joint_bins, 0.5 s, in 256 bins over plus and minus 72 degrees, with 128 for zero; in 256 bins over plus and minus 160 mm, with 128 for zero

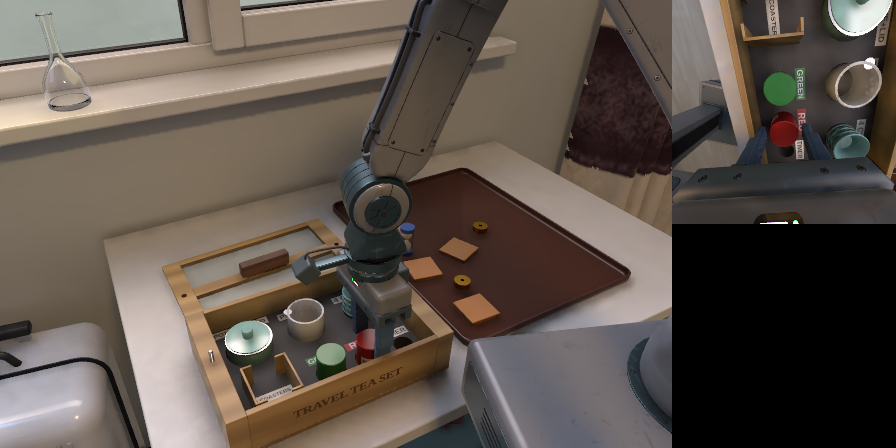R joints -35 36 23 131 -41 21 -16, 271 308 70, 0 -1 -100, 94 33 0, 50. Torso joints 532. Base. Camera -236 413 594, 83 -10 -55, -12 -99 -1

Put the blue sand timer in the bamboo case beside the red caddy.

145 118 143 127 140 141 112 92 128 128 128 128
